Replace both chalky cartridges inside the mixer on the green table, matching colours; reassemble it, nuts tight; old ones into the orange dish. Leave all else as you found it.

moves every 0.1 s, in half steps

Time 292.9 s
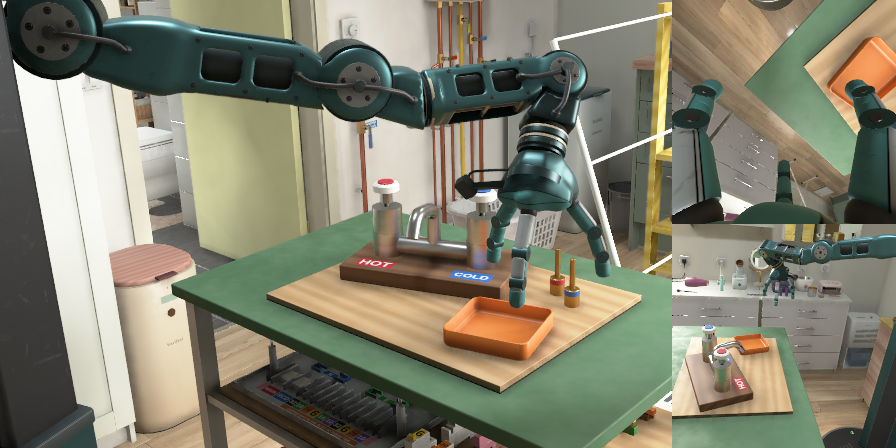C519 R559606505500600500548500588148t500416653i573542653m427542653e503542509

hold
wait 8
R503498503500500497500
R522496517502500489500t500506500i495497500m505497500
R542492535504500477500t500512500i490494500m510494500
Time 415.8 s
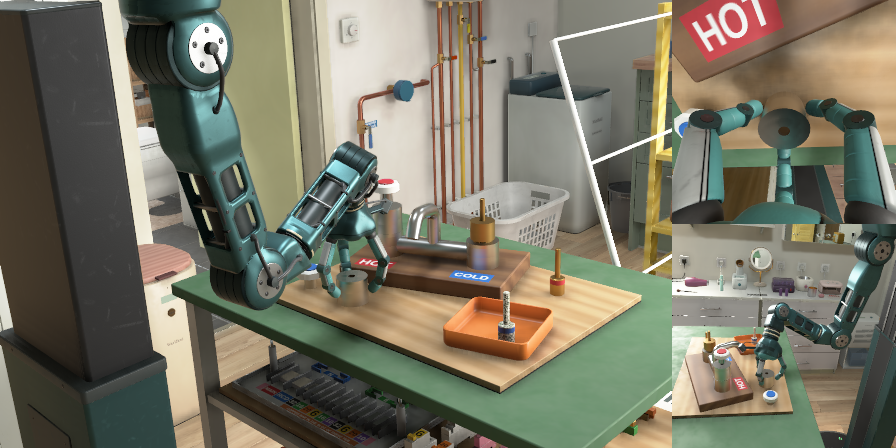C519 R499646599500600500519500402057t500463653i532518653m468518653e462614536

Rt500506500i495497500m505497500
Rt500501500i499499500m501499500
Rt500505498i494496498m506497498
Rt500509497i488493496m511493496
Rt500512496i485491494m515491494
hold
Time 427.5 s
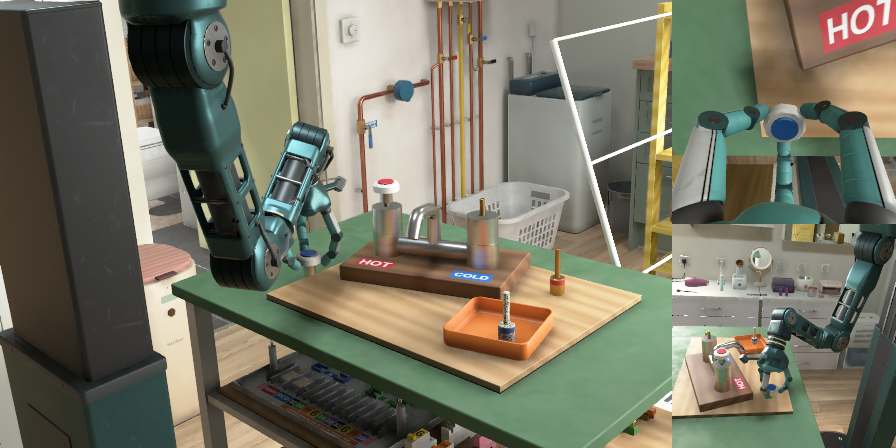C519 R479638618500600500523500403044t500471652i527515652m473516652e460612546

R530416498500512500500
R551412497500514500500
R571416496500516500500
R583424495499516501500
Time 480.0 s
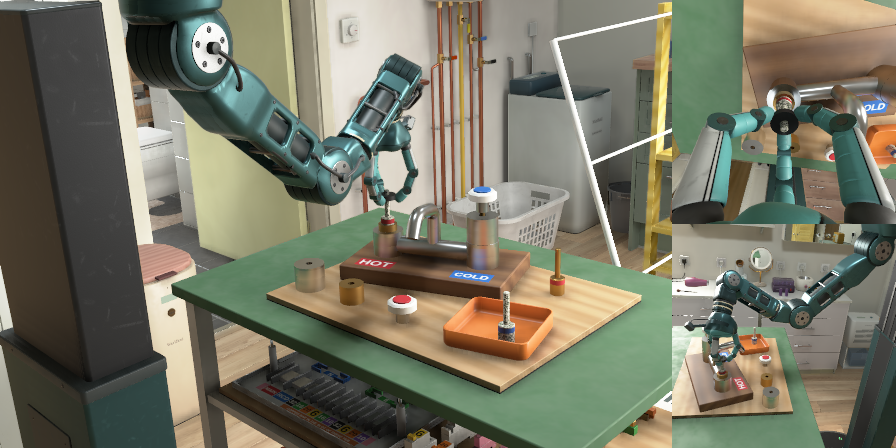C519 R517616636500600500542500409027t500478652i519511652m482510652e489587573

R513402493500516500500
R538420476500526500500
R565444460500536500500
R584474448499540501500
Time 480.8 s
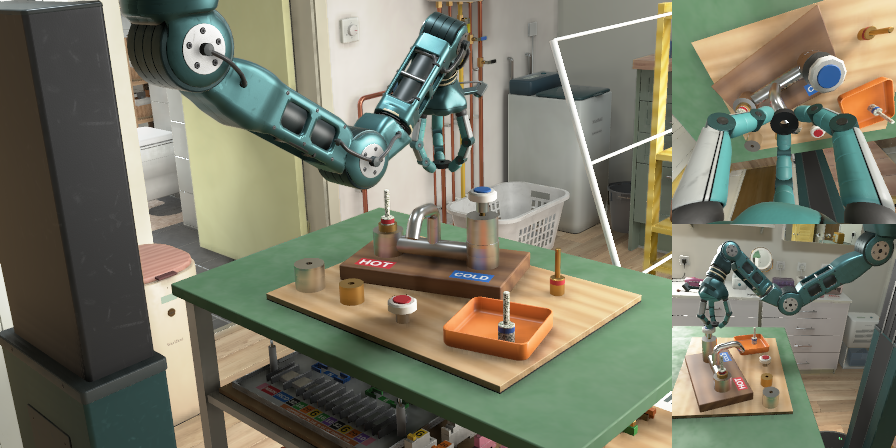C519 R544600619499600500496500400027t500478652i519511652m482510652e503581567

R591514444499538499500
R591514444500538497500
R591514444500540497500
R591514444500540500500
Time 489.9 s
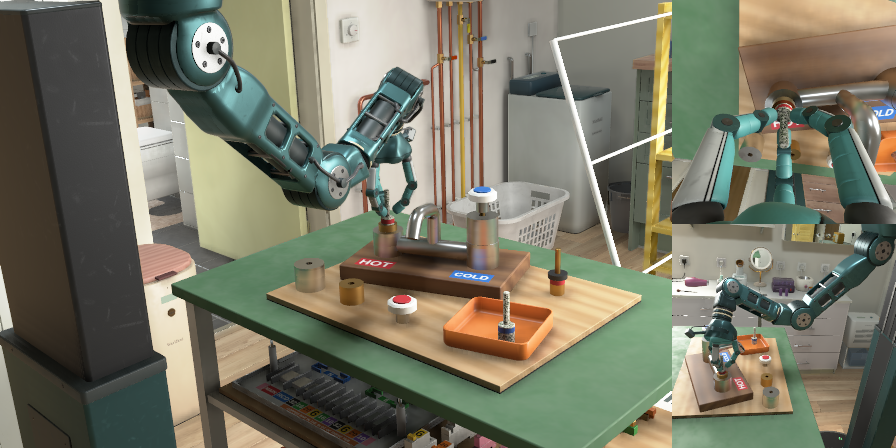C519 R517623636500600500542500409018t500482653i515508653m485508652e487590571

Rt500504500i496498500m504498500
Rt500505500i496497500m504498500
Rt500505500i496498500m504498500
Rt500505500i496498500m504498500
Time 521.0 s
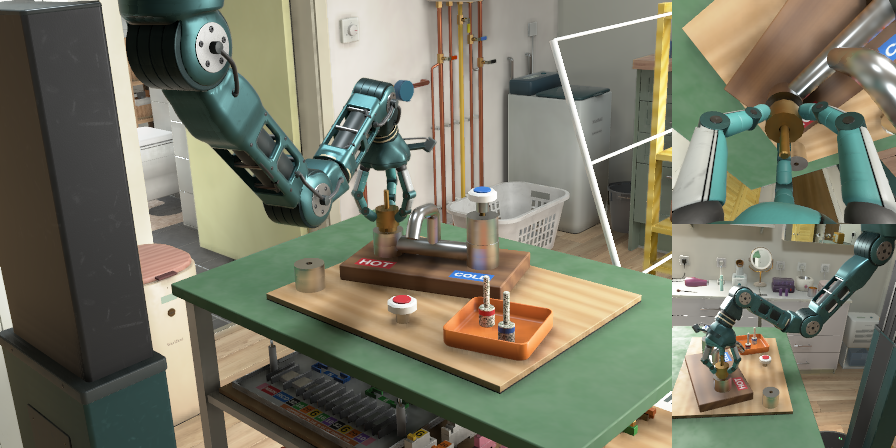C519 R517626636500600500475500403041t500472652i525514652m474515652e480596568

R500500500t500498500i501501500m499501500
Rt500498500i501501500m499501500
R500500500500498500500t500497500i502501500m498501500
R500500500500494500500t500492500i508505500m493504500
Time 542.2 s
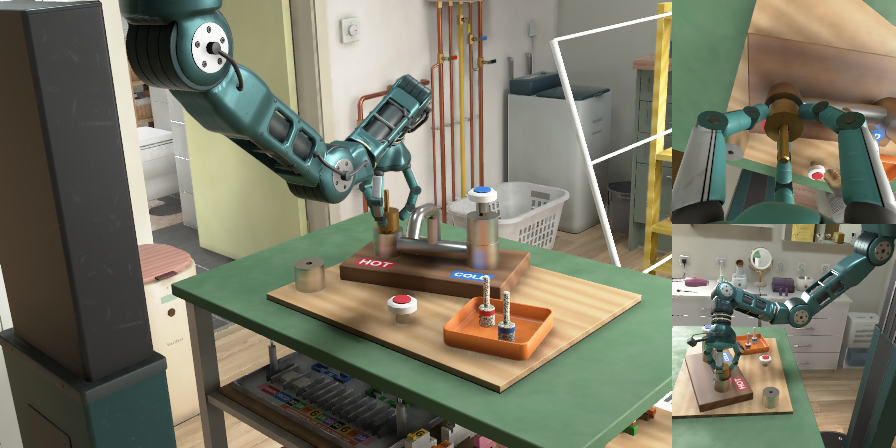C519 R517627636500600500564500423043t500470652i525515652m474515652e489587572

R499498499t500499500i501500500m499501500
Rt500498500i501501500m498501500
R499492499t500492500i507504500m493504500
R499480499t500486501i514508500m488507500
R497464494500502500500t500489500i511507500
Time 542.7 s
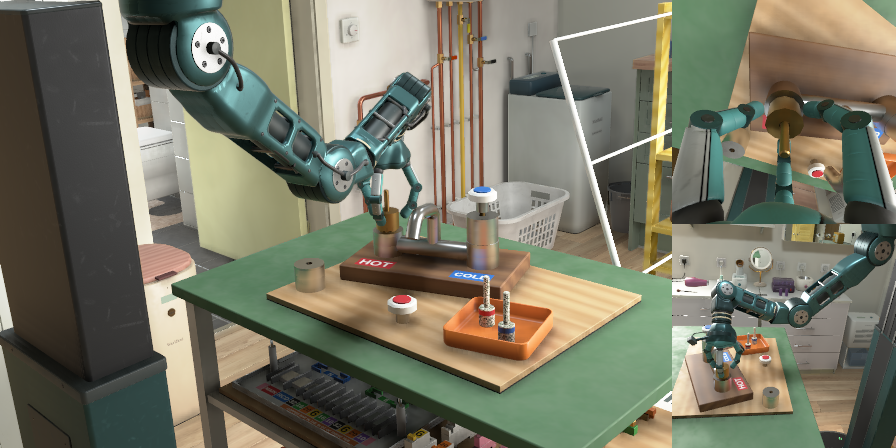C519 R517626636500600500564500423059t500462652i532519652m468519653e489587573

R491452486500508500500t500494500
R478458468500516500500i502501500
R461484445500520500500
R445510430500522500500
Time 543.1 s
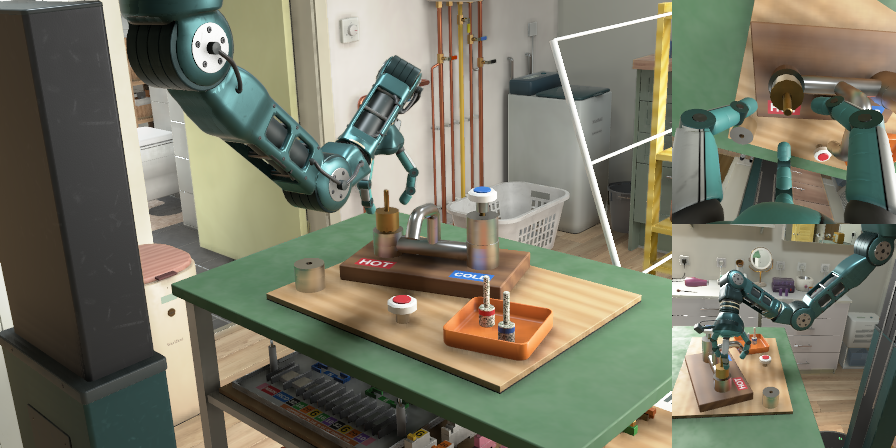C519 R513618629500600500556500417072t500456652i539522652m462522653e487592569

R436528431500522500500
R426538444499524501500
R416544466499524501500
R414542485500524500500
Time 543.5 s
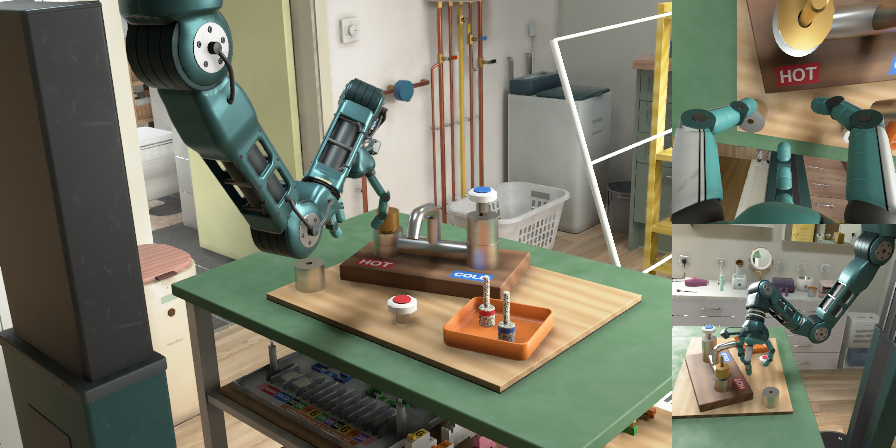C519 R497625618500600500541500409072t500456652i539522652m462522653e474605556

R417538500500522500500
R428536505500518500500
R443532506500514500500
R460528503500508500500
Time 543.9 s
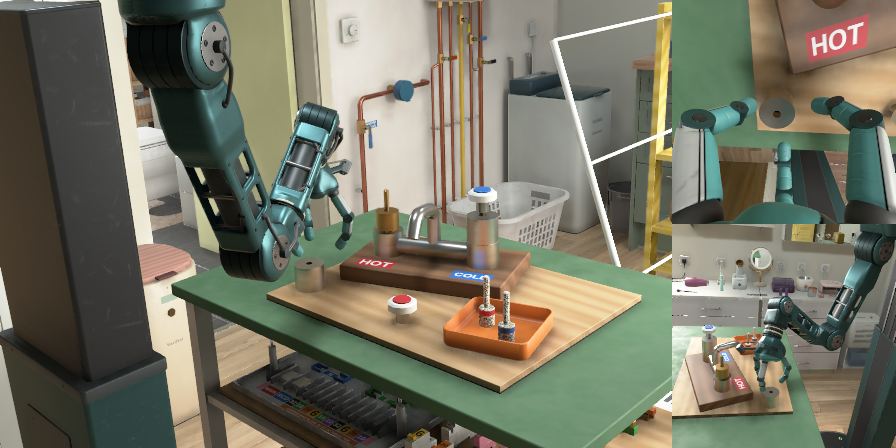C519 R482633618500600500528500404072t500456652i539522652m462522653e463610550

R477526503500504500500
R490520502
R497510500
hold
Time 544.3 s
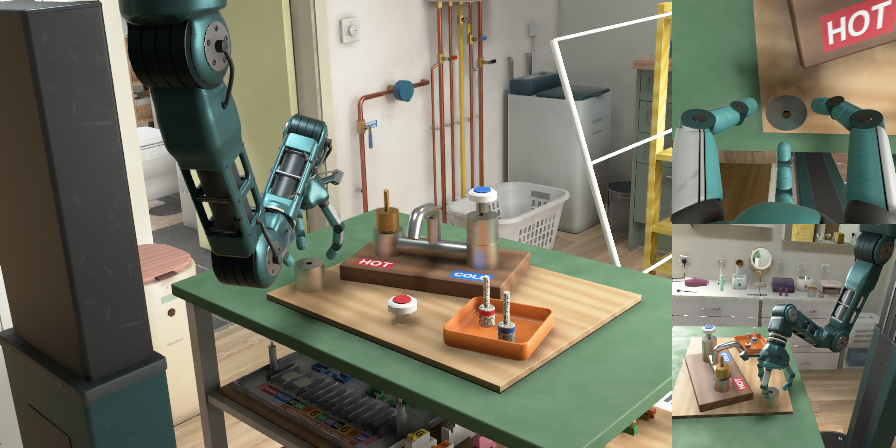C519 R479637618500600500526500403072t500456652i539522652m462522653e461611548

hold
hold
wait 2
R501500501
hold
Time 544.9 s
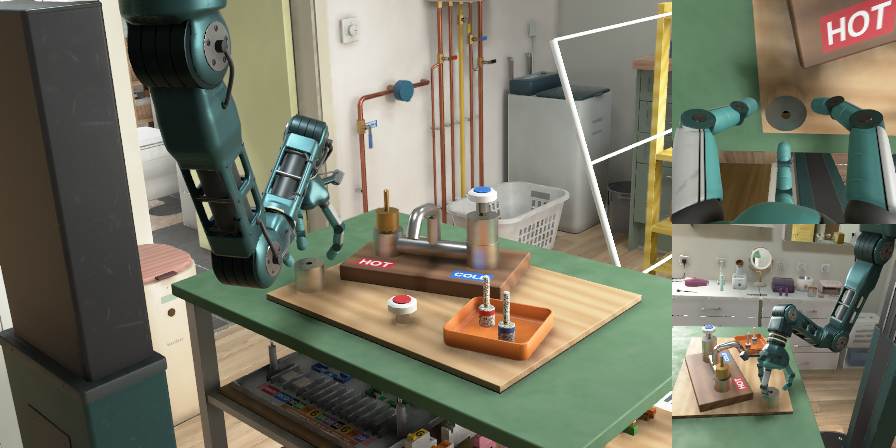C519 R479637618500600500526500403072t500456652i539522652m462522653e461611548

hold
hold
R501512499
R500522497
R501532496
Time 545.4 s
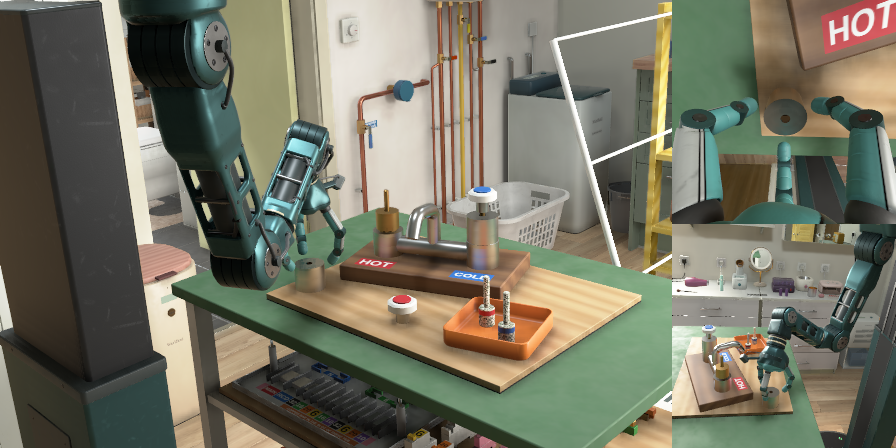C519 R479640618500600500526500403072t500456652i539522652m462522653e460612547

R500534497
R501530499
R500524500
R500514500
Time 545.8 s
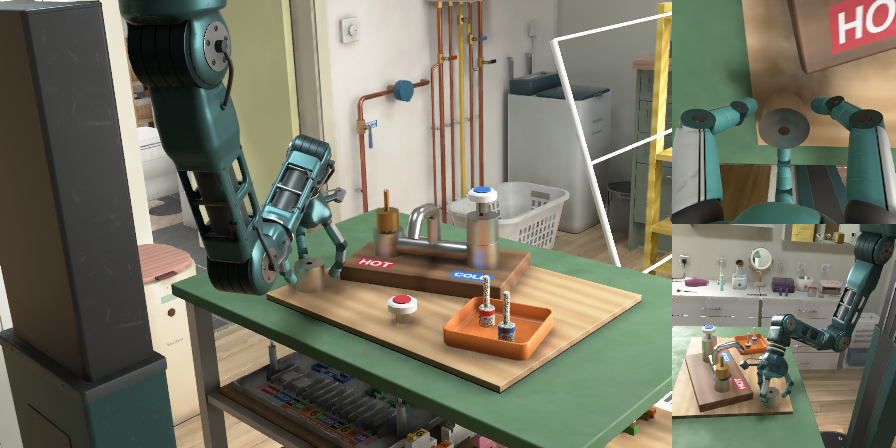C519 R479646618500600500526500403072t500456652i539522652m462522653e459612544

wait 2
Rt500502500i498499500m502499500
Rt500505500i496498500m504497500
Ri496498500
Rt500505500i496498500m504497500
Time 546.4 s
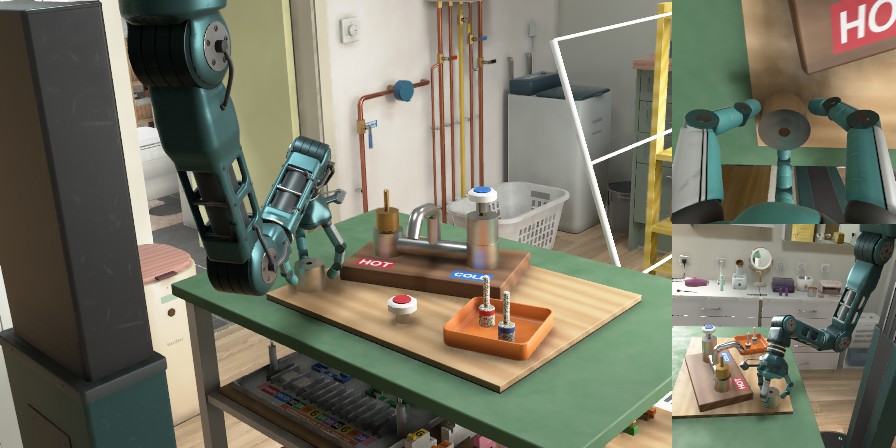C519 R479646618500600500526500403064t500460652i535520652m465520653e459612544

Rt500505500i496498500m504497500
Rt500504500i496498500m505497500
Rt500504500i496498500m505497500
Rt500504500i496498500m505497500
Rt500499500i496498500m500500499
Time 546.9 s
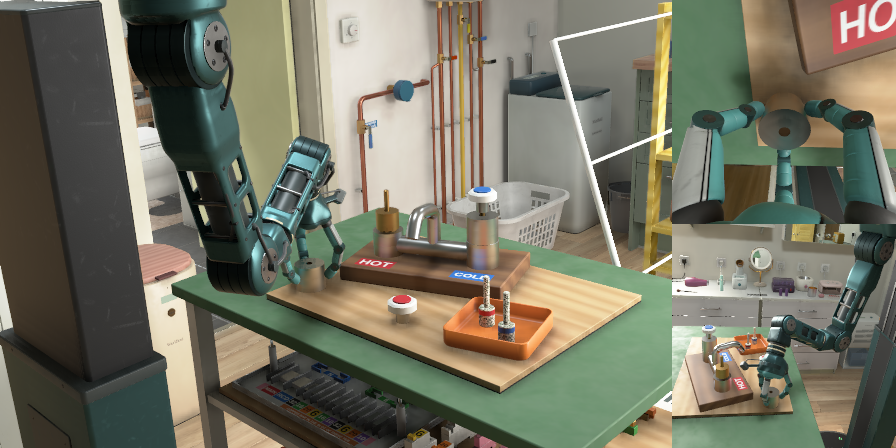C519 R479646618500600500526500403054t500466652i531518653m470517653e459612544

Rt500503499i495497499m505497498
Rt500508498i490494497m511494497
Rt500512497i486492495m515491495
hold
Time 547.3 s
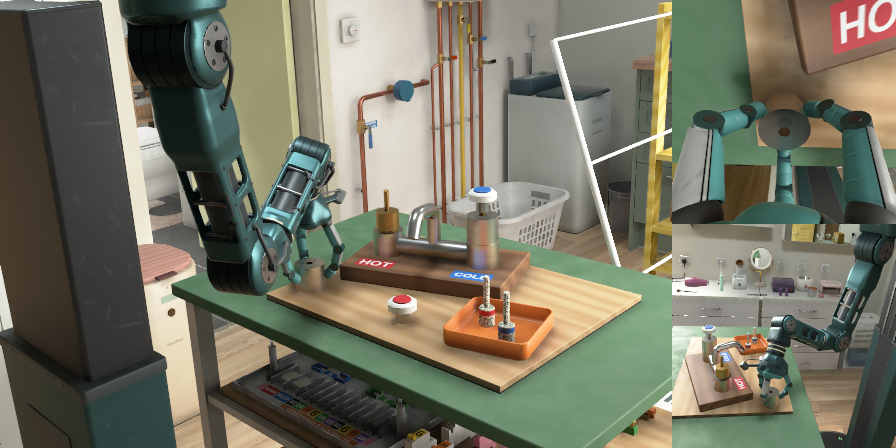C519 R479646618500600500526500403051t500467652i530517652m471517652e459612544

hold
R500484500
R500466500
R500448500
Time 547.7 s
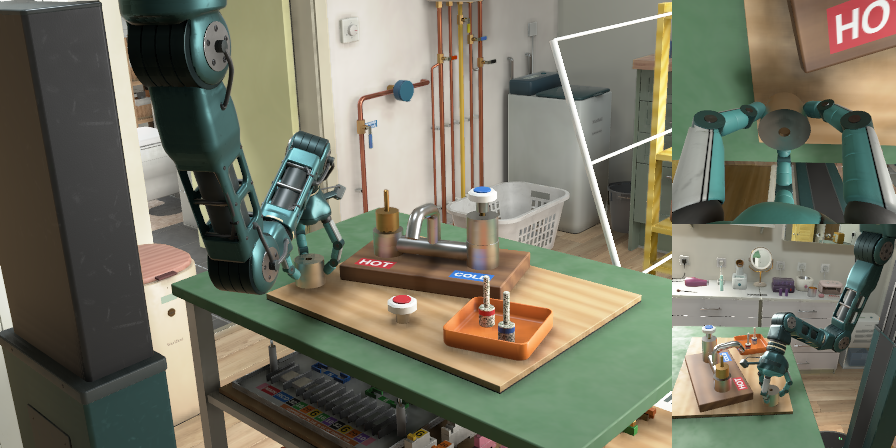C519 R479643618500600501526500403051t500467652i530517652m471517652e460612545

R503436500
R511422506499496501500
R523412511499492501500
R540412519500492500500
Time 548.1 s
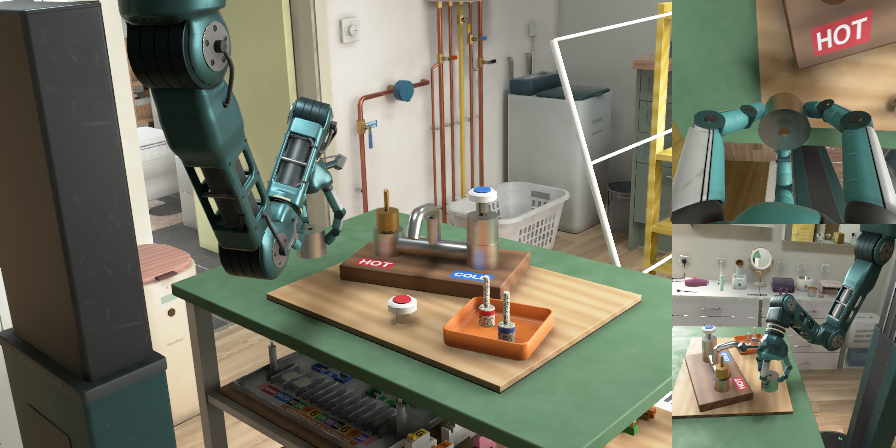C519 R481630618500600500528500404051t500467652i530517652m471517652e464609553

R555420526500492500500
R568430533499490501500
R577434536500490500500
R580440536500490500500
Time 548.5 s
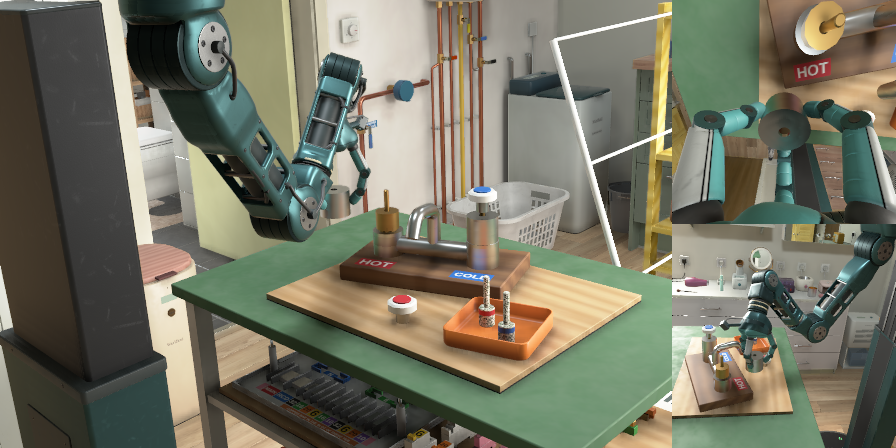C519 R495612625500600500535500406051t500467652i530517652m471517652e476598567

R580444536500492500500
R577448536500492500500
R571458533501492499500
R557480528501494499500
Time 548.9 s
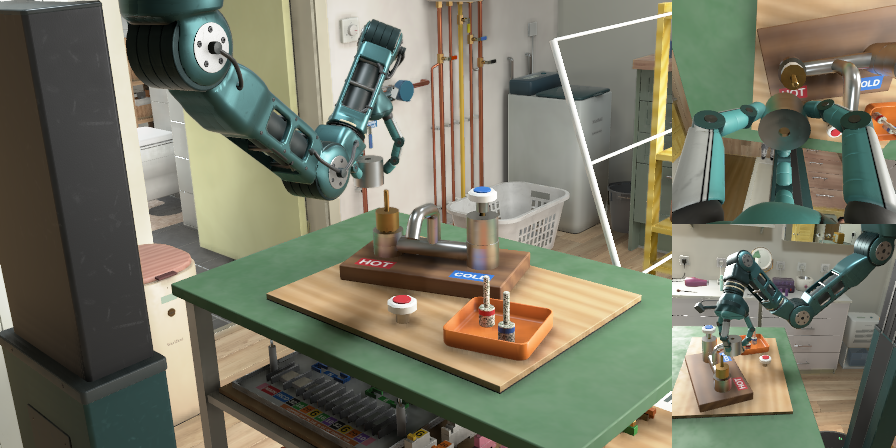C519 R511601633500600500541500409051t500467652i530517652m471517652e489585575

R544502521501496499500
R526516511
R510520504
R500514500
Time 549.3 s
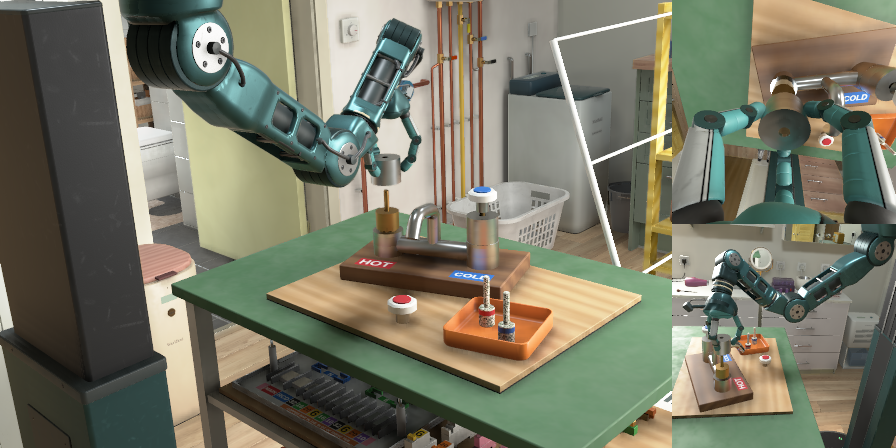C519 R517603636500600500543500410051t500467652i530517652m471517652e491582576

hold
hold
R499516501
R499532501
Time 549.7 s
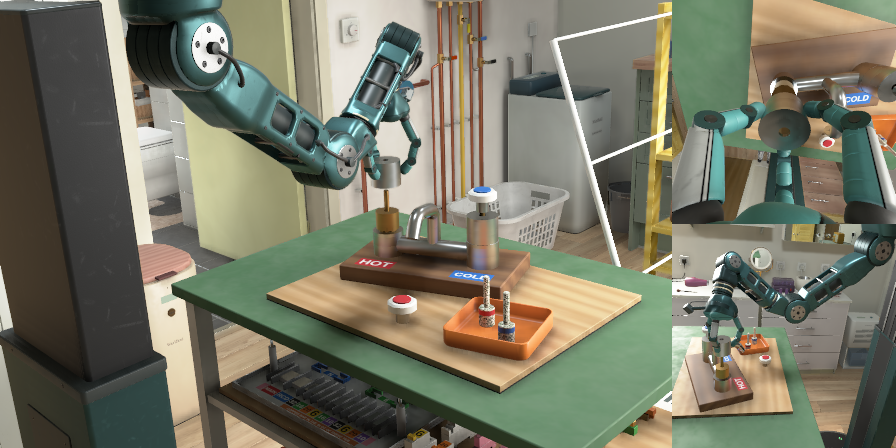C519 R517605636500600501543501410051t500467652i530517652m471517652e491583575

R497542500
R499540501
R500536500
R500530500
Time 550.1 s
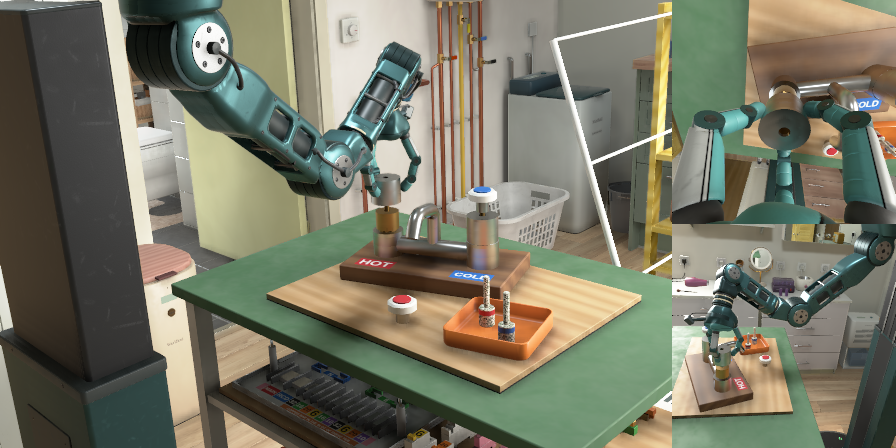C519 R517613636500600501543500410051t500467652i530517652m471517652e489587573

R499526499
R500522500
R500518500
R500514500
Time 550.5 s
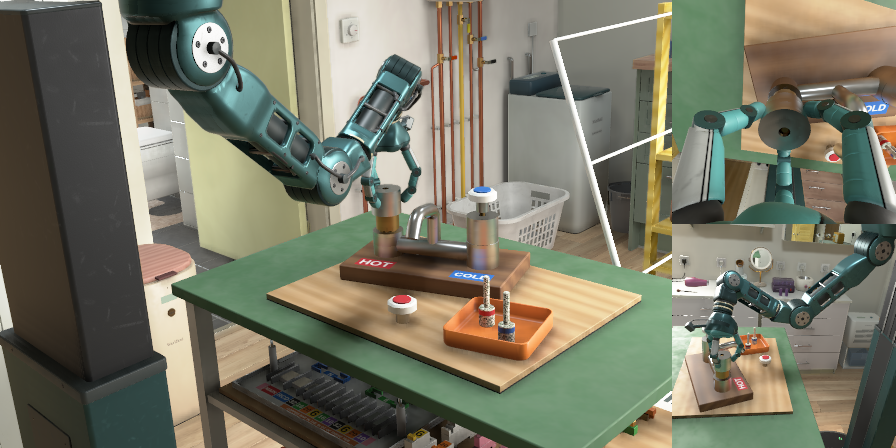C519 R517618636500600501543500410051t500467652i530517652m471517652e488588572

hold
hold
hold
R500518500
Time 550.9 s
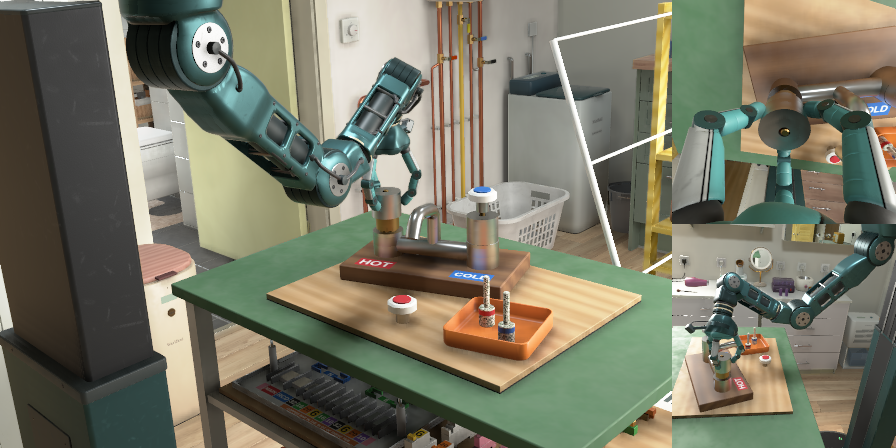C519 R517619636500600501543500410051t500467652i530517652m471517652e488589572

R500534500
R500538500
R500528500
R500516500
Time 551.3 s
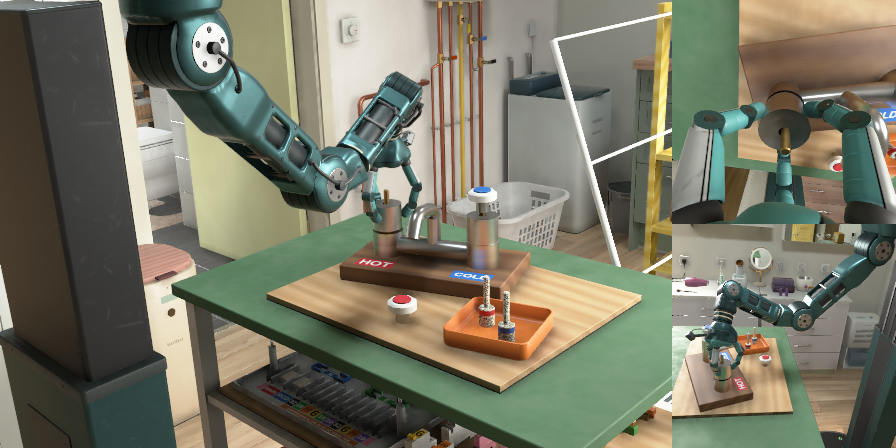C519 R517626636500600501543500410051t500467652i530517652m471517652e487591570

R500506500
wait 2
R500502500t500505498i493496498m507495498
Rt500499500i499500500m501500500
Ri501500500m499500500
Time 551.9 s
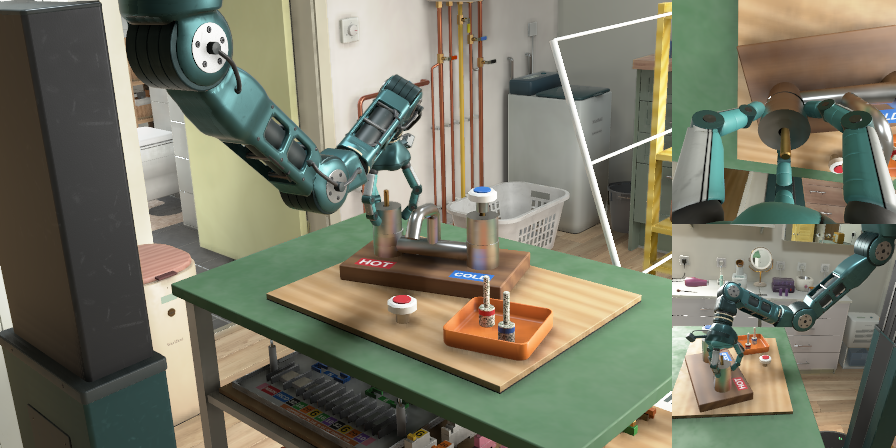C519 R517627636500600501543501410053t500465652i531518652m470517653e487591570

R500498500t500499500i501501500m499501500
R500486500t500498500i502501500m498501500
R500468500t500497500i502501500m498501500
R500448500t500493500i506504500m494504500
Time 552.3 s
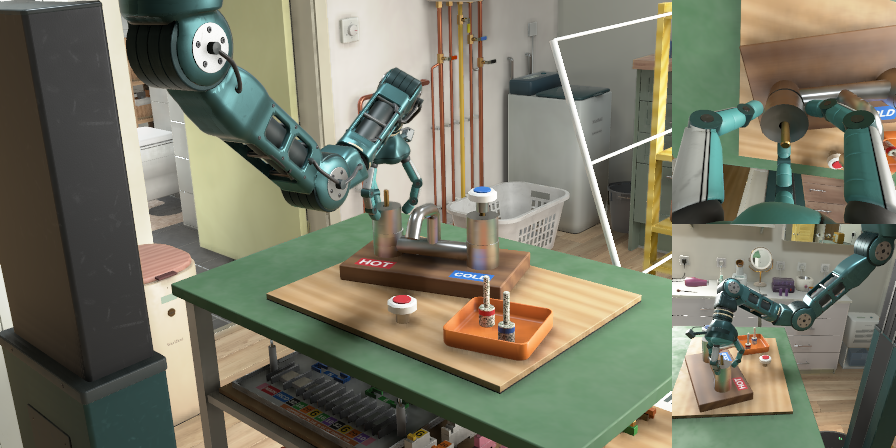C519 R517622636500600501543500410059t500462652i533519653m468519653e487590571

R500436497500504500500i505503500
R494428480499514501500
R484432456499522501500t500498500
R474460430500528500500
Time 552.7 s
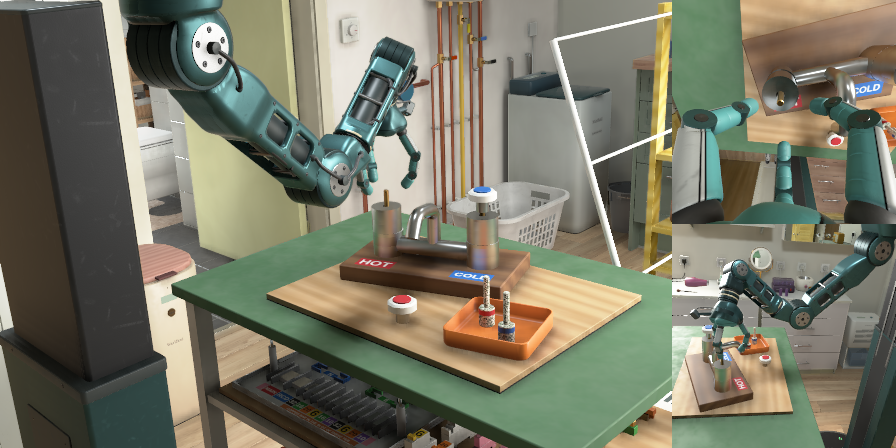C519 R515608630500600501532501405069t500457652i537521653m463521653e488589572

R468492410500530500500
R469516400499530501500
R476526398499530501500
R488530398497530500500
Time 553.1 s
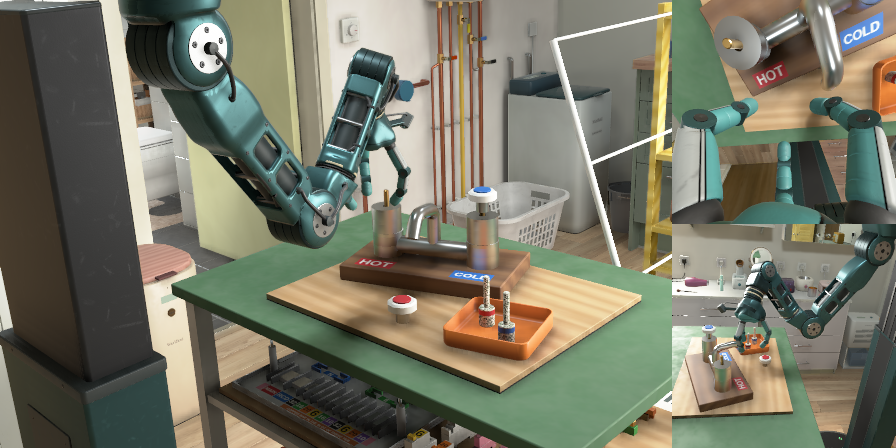C519 R509611610500600501511501401070t500457652i537521653m463522653e482600559

R502532398497530500500
R516532401499530501500
R527532404499530501500
R534536408499530501500
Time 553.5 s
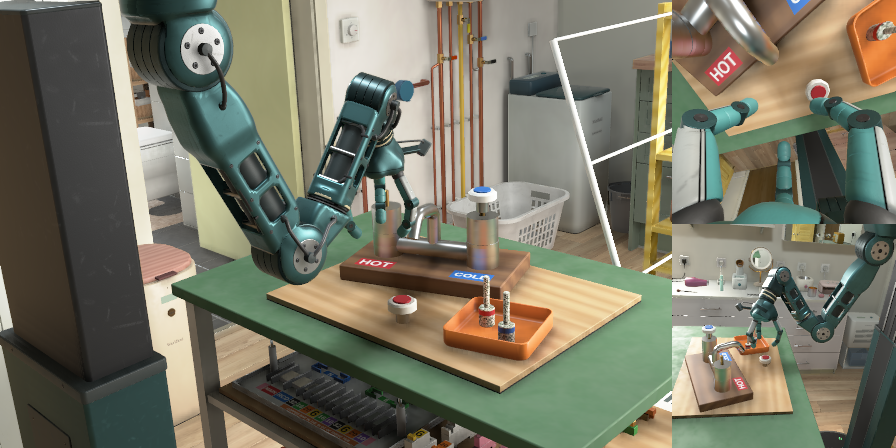C519 R513618589500600501489501401070t500457652i537521653m463522653e477608544

R537546413497530500500
R530558432499528499500
R522568452499526499500
R510566473499520499500
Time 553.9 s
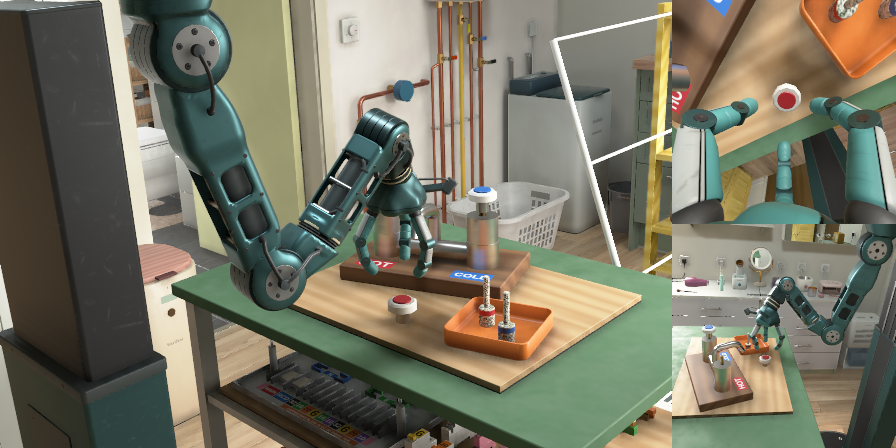C519 R519630575500600500469500405070t500457652i537521653m463522653e469613533

R504558490499514499500
R501544499
R500530500500502500500
R500514500
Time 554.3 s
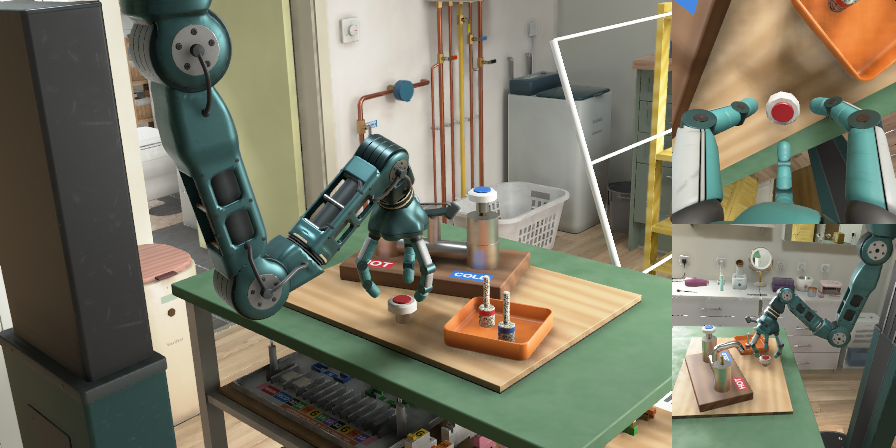C519 R519639575500600500465500406070t500457652i537521653m463522653e464614530

hold
R500500500
hold
R500502500t500502500i498499500m502499500
R500516503t500503499i495497499m505497499
R499532504t500502500i499499500m501499500
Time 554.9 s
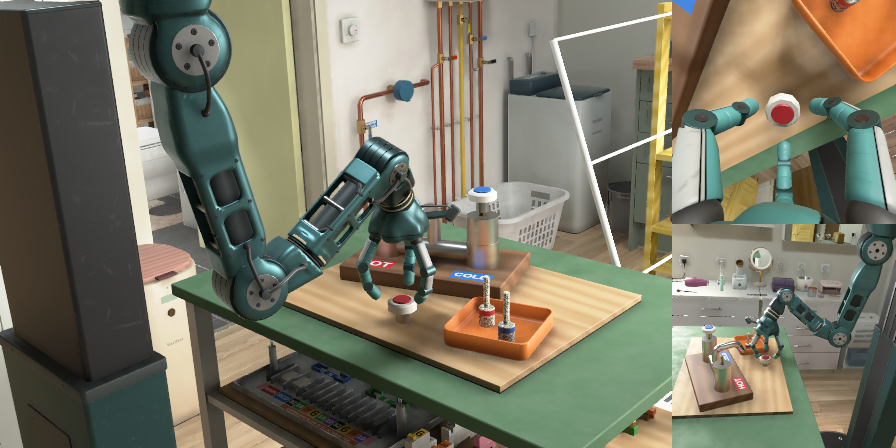C519 R519640575500600500465500406066t500458652i535520652m464521652e463615529

R499538501
R497536500
R500522500
hold
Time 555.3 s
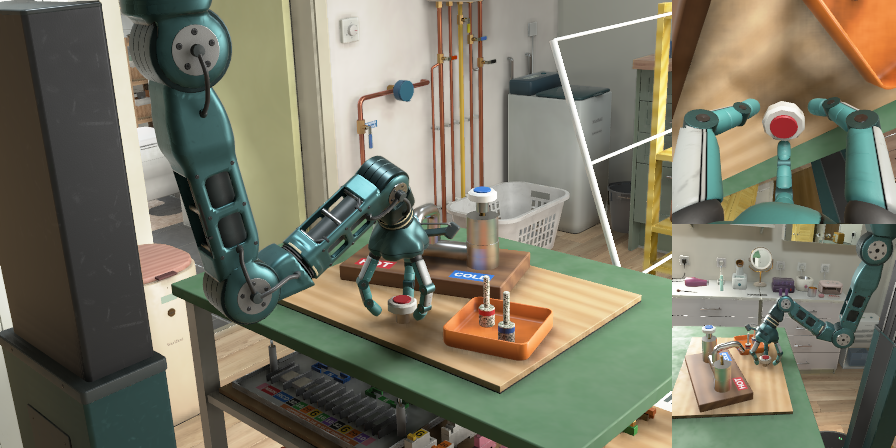C519 R519647575500600500465500406065t500459652i535520652m464521653e460615528

hold
hold
Rt500505500i496498500m504497500
hold
Rt500505500i496498500m504497500
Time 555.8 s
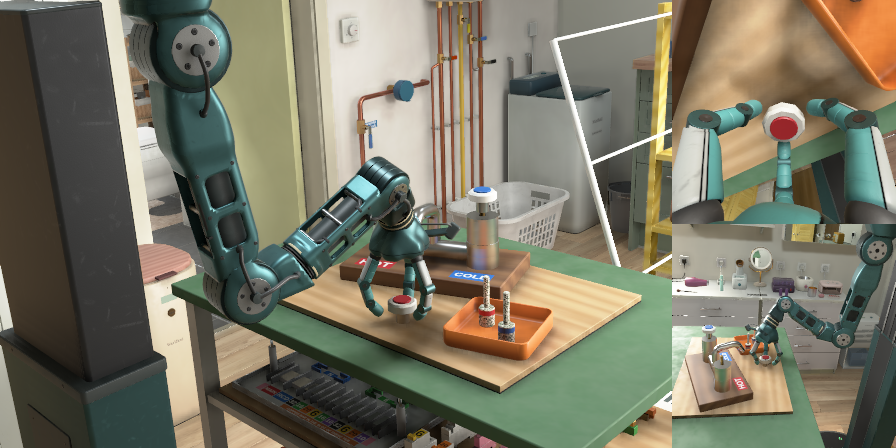C519 R519647575500600500465500406059t500463652i533519652m467519653e460615528

Rt500504500i496498500m504497500
Rt500504500i496498500m504497500
Rt500504500i496498500m504497500
Rt500504500i496498500m504497500
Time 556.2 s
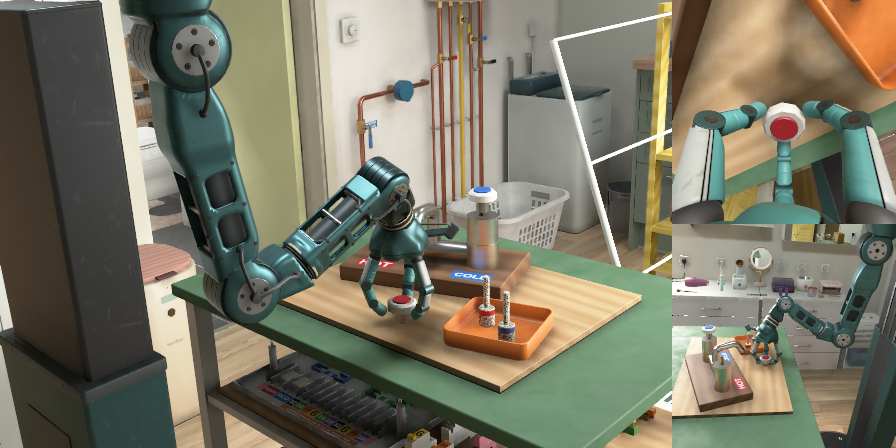C519 R519647575500600500465500406048t500468652i529517653m472516653e460615528

Rt500499500i499500500m504497500
Rt500503499i495497498m504497498
Rt500510497i487492495m512493495
Rt500517494i479488491m519489491
Rt500518493i478487490m521488490
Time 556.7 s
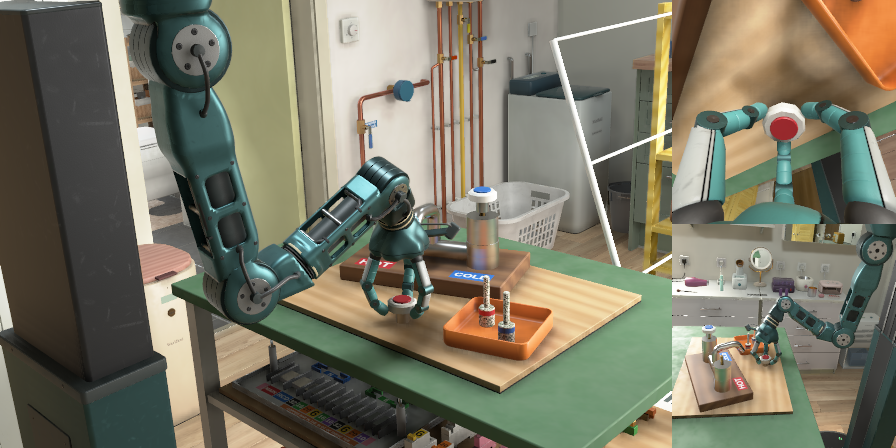C519 R519647575500600500465500406045t500469652i527516652m474515652e460615528

hold
hold
R500484500
R500466500
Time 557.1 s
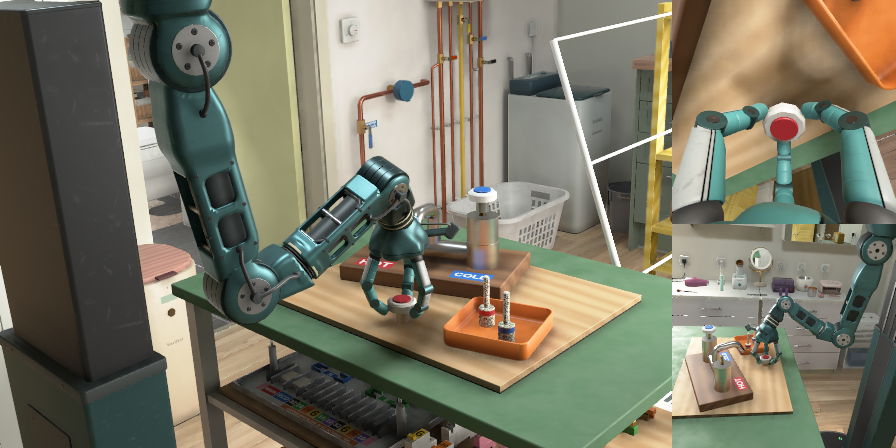C519 R519646575500600500465500406044t500470652i527516652m474515652e460615528

R500444500
R499430504500496500500
R493418516500484500500
R486414534500472500500
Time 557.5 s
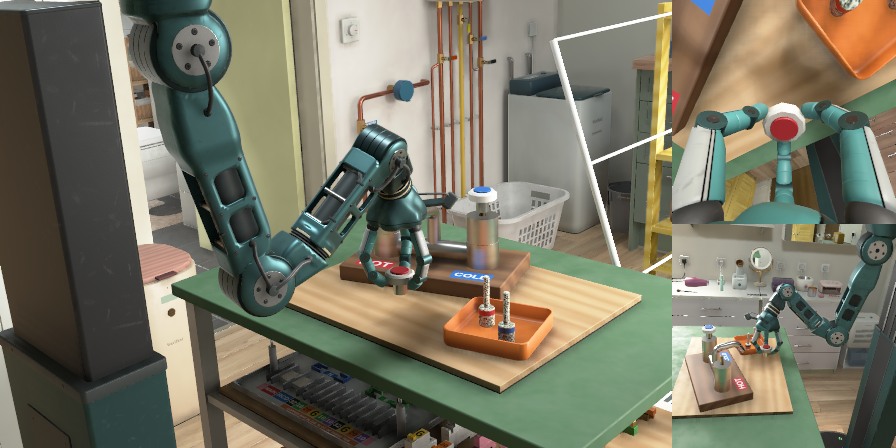C519 R518632576500600500469501405044t500470652i527516652m474515652e467614532

R475422557500466500500
R468436575500466500500
R464448588504466499500
R464458594508466497500
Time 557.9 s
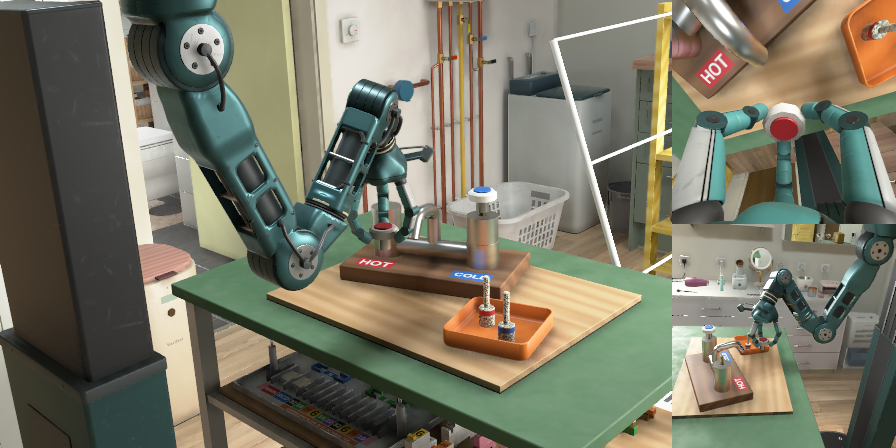C519 R512618591501600502494502400044t500470652i527516652m474515652e476609544

R476462596506466497500
R490462599501466499500
R507460602499466501500
R518462602496466501500
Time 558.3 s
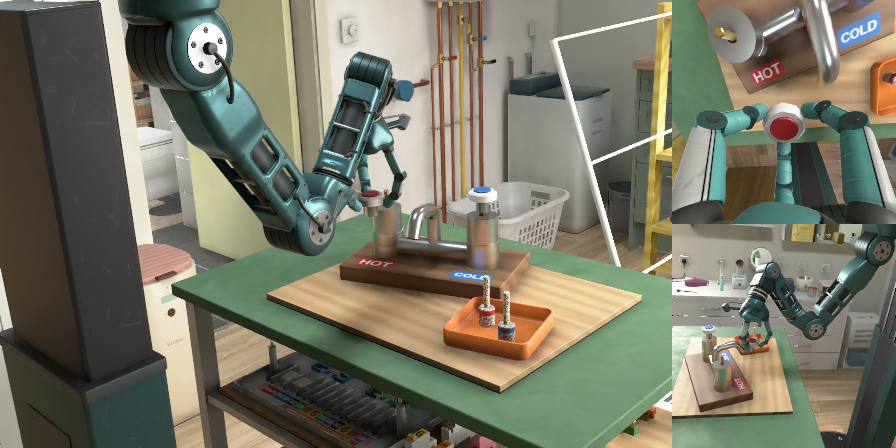C519 R509610612502600503518503402044t500470652i527516652m474515652e482601559

R527466596494468503500
R529470585496470501500
R528478569499476501500
R522486555503482500500
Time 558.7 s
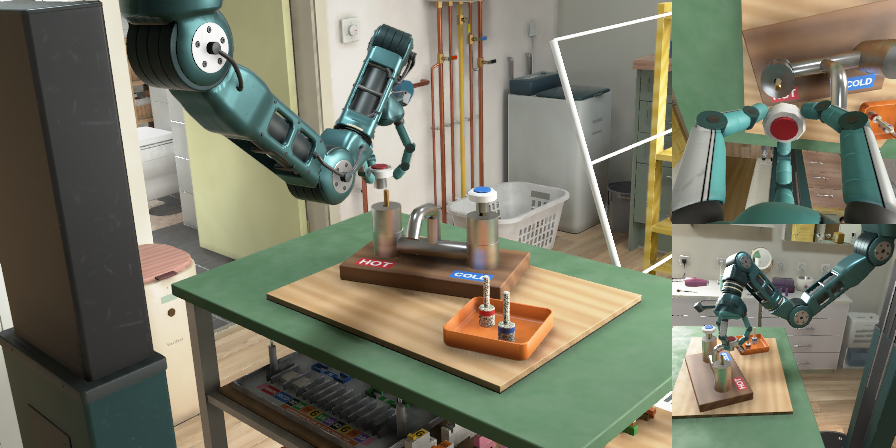C519 R515604630500600499539499408044t500470652i527516652m474515652e490586573

R515500537
R509510520501498499500
R504510507
hold
